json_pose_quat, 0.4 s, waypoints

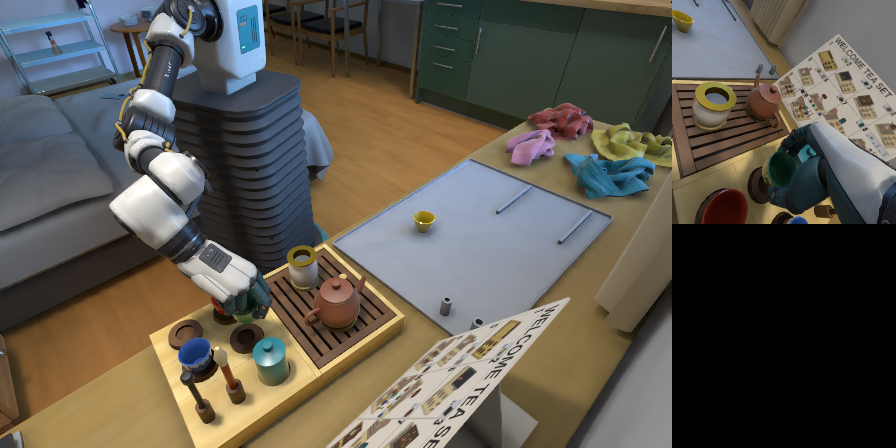R 513 -612 123, 0 1 -100, 98 19 0, 42, tips 15 18 124, 24 75 125, 6 74 125, -10 42 56, -22 41 51. Base. Camera 868 -886 631, -40 66 -63, 87 49 -4
{"arm": {"position": [0.513, -0.612, 0.123], "rotation": [0.004, -0.635, -0.772, -0.001], "gripper": 0.042, "thumb": [0.015, 0.018, 0.124], "index": [0.024, 0.075, 0.125], "middle": [0.006, 0.074, 0.125], "ring": [-0.010, 0.042, 0.056], "little": [-0.022, 0.041, 0.051]}, "base": [0.000, 0.000, 0.000]}

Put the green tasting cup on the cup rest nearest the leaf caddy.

{"arm": {"position": [0.511, -0.624, 0.093], "rotation": [0.001, -0.651, -0.759, 0.001], "gripper": 0.027, "thumb": [0.016, 0.029, 0.123], "index": [0.023, 0.069, 0.124], "middle": [0.006, 0.068, 0.124], "little": [-0.021, 0.041, 0.051]}, "base": [0.001, -0.001, 0.000]}
